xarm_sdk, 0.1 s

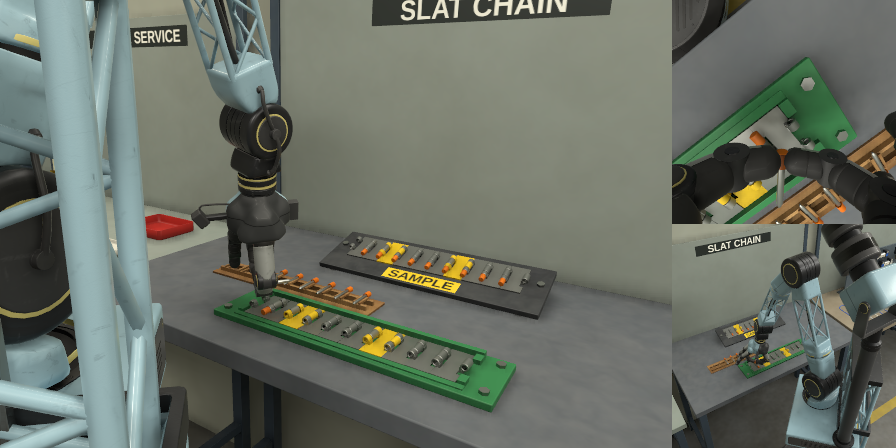R 449 -238 63, 20 -1 -98, 97 12 20, 2, tips 0 -15 158, 30 94 176, 0 10 160, -30 94 177. Camera -375 -205 394, 95 -19 -26, -19 -98 2
arm.set_servo_cartesian([448.9, -238.3, 62.7, 168.4, 2.1, 96.8])
arm.set_gripper_position(11)
arm.move_thumb(0.0, -14.9, 157.5)
arm.move_index(30.3, 94.0, 175.9)
arm.move_middle(0.0, 10.4, 160.0)
arm.move_ring(-30.3, 94.4, 176.6)

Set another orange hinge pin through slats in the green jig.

arm.set_servo_cartesian([431.8, -238.9, 61.6, 168.5, 1.6, 108.8])
arm.set_gripper_position(0)
arm.move_thumb(0.0, -0.4, 148.2)
arm.move_index(30.3, 94.1, 175.9)
arm.move_middle(0.0, -12.8, 144.3)
arm.move_ring(-30.3, 94.3, 176.7)
